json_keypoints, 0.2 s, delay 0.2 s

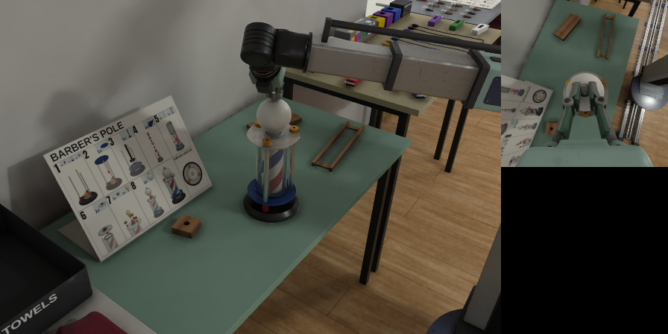R 295 -692 365, -61 -22 -76, -34 94 0, 14. Base. Camera 1225 -81 893, -67 -49 -56, -59 80 0
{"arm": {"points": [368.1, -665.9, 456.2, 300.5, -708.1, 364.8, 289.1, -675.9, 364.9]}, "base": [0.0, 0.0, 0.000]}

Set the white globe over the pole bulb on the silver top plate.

{"arm": {"points": [367.8, -666.1, 458.4, 299.2, -704.5, 366.8, 290.4, -679.9, 366.8]}, "base": [-0.1, 0.0, 0.000]}
